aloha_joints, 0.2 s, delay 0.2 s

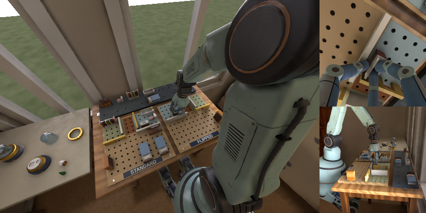R joints 15 6 125 6 38 -15, 340 -95 53, 0 1 -100, 100 -8 0, 11, tips 0 -17 146, 10 7 145, -9 7 145. Torso joints 158. Base. Camera 48 177 602, 54 -27 -80, -44 -90 0
[0.269, 0.107, 2.179, 0.099, 0.666, -0.266, 0.08, 0.000, -0.017, 0.146, 0.010, 0.007, 0.145, -0.009, 0.007, 0.145, 0.158, 0.000, 0.000, 0.000]

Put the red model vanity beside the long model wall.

[0.266, 0.096, 2.164, 0.095, 0.691, -0.267, 0.32, 0.000, -0.030, 0.146, 0.032, 0.018, 0.146, -0.032, 0.018, 0.146, 0.158, 0.000, 0.000, 0.000]
